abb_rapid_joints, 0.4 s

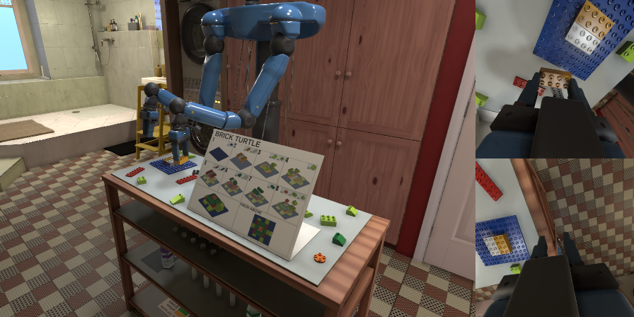R joints 15 7 118 0 -113 -10, 473 -319 126, 19 -5 -98, -9 -100 3, 35. L joints -30 22 88 0 -111 -47, 497 -27 87, 0 1 -100, -97 -23 -1, 57. Torso joints 709. Base. Camera 1271 968 554, -71 -60 -36, -65 76 0
T_ROB_R: MoveAbsJ [14.8,6.7,117.5,0.1,-112.8,-9.6], vmax, fine, tool0;
T_ROB_R: g_MoveTo 34.7;
T_ROB_L: MoveAbsJ [-30.3,22.4,88.4,-0.5,-110.7,-46.6], vmax, fine, tool0;
T_ROB_L: g_MoveTo 56.7;
Set_torso [709.3];
Set_base [0.0,0.0,0.0];

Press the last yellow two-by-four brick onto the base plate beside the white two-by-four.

T_ROB_L: MoveAbsJ [-36.2,23.8,84.9,0.0,-108.5,-57.7], vmax, fine, tool0;
T_ROB_L: g_MoveTo 45.7;
Set_base [0.0,0.1,0.0];
